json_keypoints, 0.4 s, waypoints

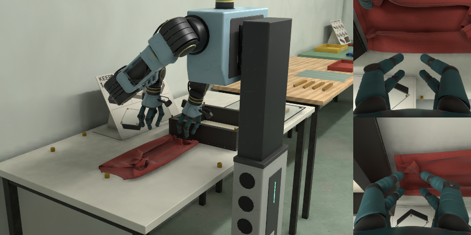R 284 -128 866, 28 0 -96, -1 100 0, 30, tips 19 -23 131, 19 23 131, -19 23 132, -19 -23 131. L 402 -35 900, 13 0 -99, 0 100 0, 30, tips 18 23 131, 19 -23 131, -19 -23 131, -19 23 131. Base. Camera -655 1277 1446, 55 -78 -30, -82 -58 0
{"right": {"points": [249.9, -128.3, 981.3, 283.9, -153.5, 866.2, 283.5, -103.3, 866.0], "thumb": [18.5, -23.1, 131.1], "index": [18.6, 23.3, 131.1], "middle": [-18.6, 23.0, 131.5], "ring": [-18.6, -23.4, 131.1]}, "left": {"points": [385.9, -35.7, 1019.3, 401.6, -10.0, 900.4, 401.8, -60.2, 900.2], "thumb": [18.2, 23.0, 130.9], "index": [18.6, -23.4, 130.9], "middle": [-18.6, -23.1, 130.8], "ring": [-18.6, 23.1, 131.4]}, "base": [0.0, 0.0, 0.000]}

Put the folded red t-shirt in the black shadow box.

{"right": {"points": [246.7, -128.1, 959.9, 280.6, -152.9, 844.8, 280.2, -103.0, 844.7], "thumb": [18.3, -23.6, 130.8], "index": [18.6, 23.5, 131.2], "middle": [-18.6, 23.3, 131.6], "ring": [-18.6, -23.1, 131.6]}, "left": {"points": [402.7, -106.9, 987.6, 412.8, -81.2, 868.2, 413.0, -131.1, 867.9], "index": [18.6, -23.8, 131.0], "middle": [-18.6, -23.1, 131.2], "ring": [-18.6, 23.4, 131.5]}}
